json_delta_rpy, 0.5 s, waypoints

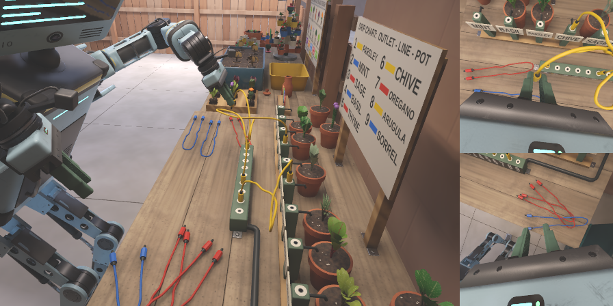R 402 -344 1066, 39 25 -89, 55 -83 1, 27. L 592 247 1011, 54 7 -84, -5 -99 -12, 14. Base. Camera 691 -724 1370, -9 86 -50, 99 11 2

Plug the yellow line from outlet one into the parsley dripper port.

{"right": {"position": {"x": 0.2, "y": -0.1, "z": -0.4}}, "left": {"position": {"x": 98.7, "y": 11.6, "z": -2.4}, "rotation": {"roll": -7.7, "pitch": -12.1, "yaw": 2.9}, "grip": 0.00}, "base": {"forward": 0.1, "left": 0.2, "turn_left": 0.0}}
